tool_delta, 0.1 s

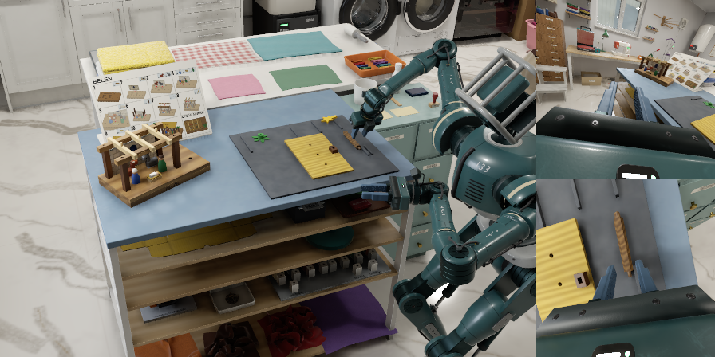R 346 1152 2045, -15 90 41, 94 0 33, 35. L 289 1039 1501, -100 0 5, 5 1 100, 30. Base. Camera 1225, 0 55 83, 100 0 0

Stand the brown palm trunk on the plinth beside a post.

R499500502 L500500500 B500500500
